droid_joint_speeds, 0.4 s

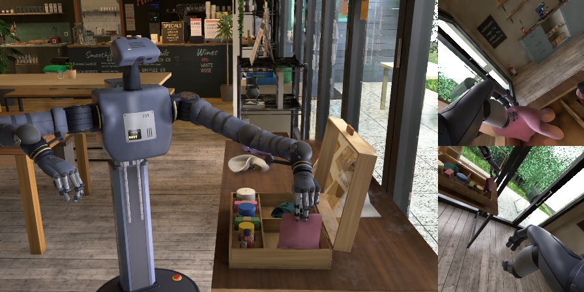R joints 104 88 -97 118 98 -49 -7, 482 -330 224, 15 9 -98, 81 57 17, 27, tips 15 26 124, 23 68 125, 6 67 125, -10 40 66, -22 40 59. L joints 72 27 -48 38 86 -47 -39, 807 262 158, 31 -18 -93, -81 47 -36, 5, tips 12 -31 125, 25 -51 125, 3 -51 126, -10 -43 56, -22 -42 51. Torso joints 679. Base. Camera 1738 -477 743, -85 43 -30, 46 89 -2

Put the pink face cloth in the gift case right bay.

[0.00, 0.00, 0.00, -0.01, 0.01, 0.00, -0.01, 0.72, 0.000, 0.000, 0.000, 0.000, 0.000, 0.000, 0.000, 0.000, 0.000, 0.000, 0.000, 0.000, 0.000, 0.000, 0.000, -0.22, 0.21, 0.01, 0.38, -0.03, 0.05, 0.14, 1.00, 0.000, 0.000, 0.000, 0.000, 0.000, 0.000, 0.000, 0.000, 0.000, 0.000, 0.000, 0.000, 0.000, 0.000, 0.000, 0.000, 0.000, 0.000, 0.000]
